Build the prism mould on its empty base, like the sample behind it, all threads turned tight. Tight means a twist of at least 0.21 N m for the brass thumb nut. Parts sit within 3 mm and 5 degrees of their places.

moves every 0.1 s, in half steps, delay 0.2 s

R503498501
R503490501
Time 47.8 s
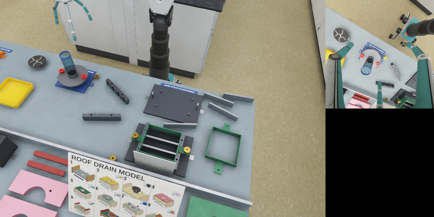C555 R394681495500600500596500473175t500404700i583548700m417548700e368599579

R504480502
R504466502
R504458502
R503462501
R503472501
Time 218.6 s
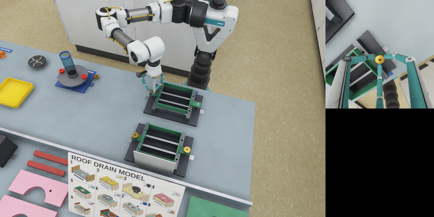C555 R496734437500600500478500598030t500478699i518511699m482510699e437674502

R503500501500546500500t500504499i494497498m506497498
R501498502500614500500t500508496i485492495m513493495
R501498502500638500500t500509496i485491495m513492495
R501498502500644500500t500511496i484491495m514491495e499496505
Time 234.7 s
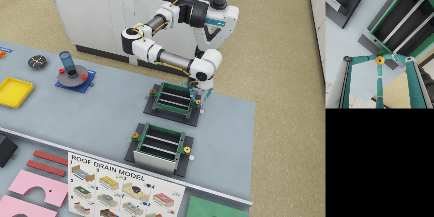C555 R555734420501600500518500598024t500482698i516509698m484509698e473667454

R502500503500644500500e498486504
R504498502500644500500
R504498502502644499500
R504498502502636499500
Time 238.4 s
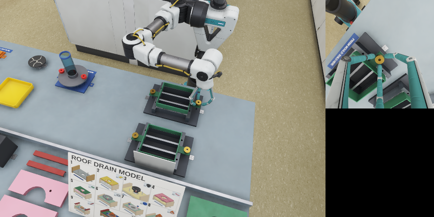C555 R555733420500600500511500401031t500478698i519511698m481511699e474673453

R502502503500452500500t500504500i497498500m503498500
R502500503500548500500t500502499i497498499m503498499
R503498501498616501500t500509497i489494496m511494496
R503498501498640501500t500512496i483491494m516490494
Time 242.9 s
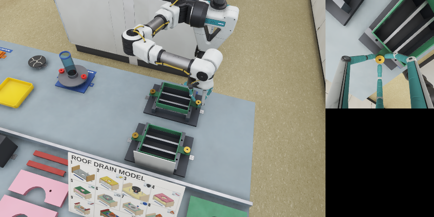C555 R555733420500600500478500598035t500476699i521513699m479512699e474669454

R504498502500354500500t500499500i501500500
R504498502500354500500e498502501
R503498501499354498500
R501498502499354498500
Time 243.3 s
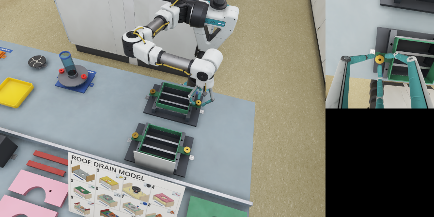C555 R555733420500600501415500553038t500475699i522513699m478513700e474670454

R501498502500354500500
R503498501500354500500
R503498501500352500500
R503500501500352500500
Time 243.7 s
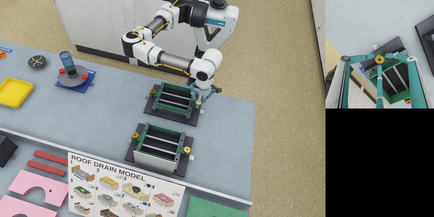C555 R555733420500600500406500467038t500474699i522513699m478513700e474671454

R501498502500354500500
R504498502500354500500t500502500i499499500m502499499
R504500502500354500500t500504499i495497499m507496498
R504502502500354500500t500501501i499499501m502498500
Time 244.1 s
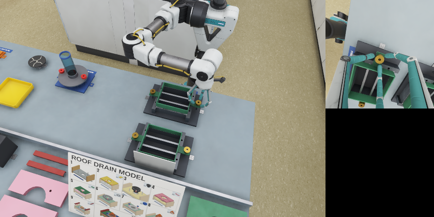C555 R555733420500600500467500406038t500474699i522513699m478513700e474673453

R503504501500354500500t500504501i497498501m503498501e497504502
R503504501500370500500i497498501m499501501
R501502502500452500500t500506500i495497500
R501500502500548500500t500505498i495497498m506497498
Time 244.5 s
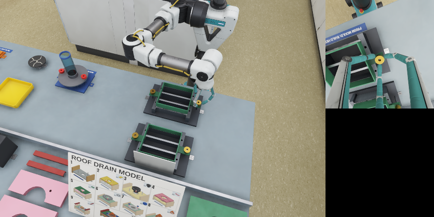C555 R555734420500600500553500415030t500478700i519511700m482510700e474674453

R501498502500616500500t500511496i487493495m515491495
R503498501500640500500i486493494m515491495
R503498501498646501500t500511497i482493494m515490495
R503498501498646501500t500512496i481493493m516490494
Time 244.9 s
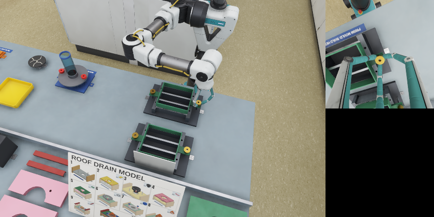C555 R555734420500600500529500404024t500482699i517508699m484510699e474674453

R503498501500646500500i481494494e497492502
R503498501500646500500
R500498500500648500500m516489494
R501498502500648500500
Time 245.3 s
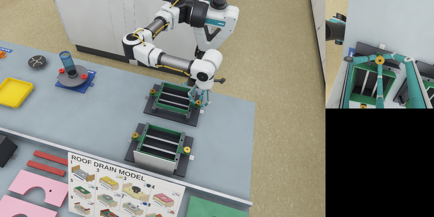C555 R555734420500600500435500424023t500483699i516508699m484510699e474673453

R501498502500648500500
R501498502500646500500
R501498502500646500500t500511497i481495494
R501498502500646500500e499488503
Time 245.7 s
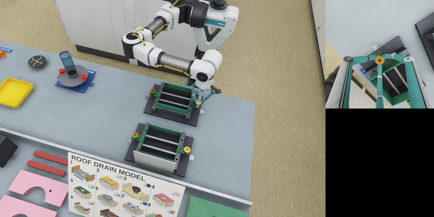C555 R555734420500600500400500493023t500483699i516508699m484509699e474672453

R502498503500646500500
R504498502500646500500
R504498502500648500500
R504498502500648500500t500513496i479494493m520489493
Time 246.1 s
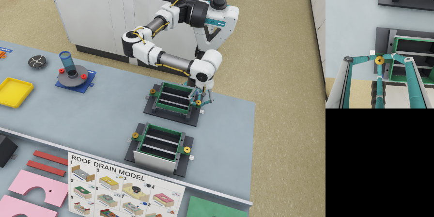C555 R555734420500600500432500573023t500482699i516508699m484509699e474670454

R504498502500646500500t500515495i477492491m522488491
R504498502501646502500t500517494i474491490m524486489
R504498502501646502500
R504498502500648500500e501486502
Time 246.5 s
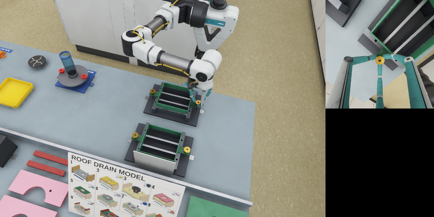C555 R555734420500600500525500597023t500483698i516508699m484509699e474669454

R504498502500646500500
R504498502500646500500
R503498501500646500500
R504498500500640500500
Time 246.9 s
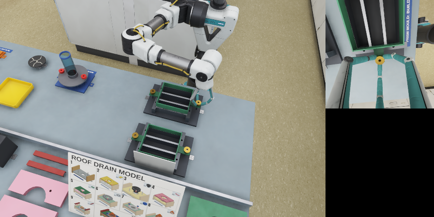C555 R555734420500600500586500551022t500483698i516508699m484509699e474667454

R504498500500598500500
R504498500500550500500t500516495i473492490m524486490
hold
hold
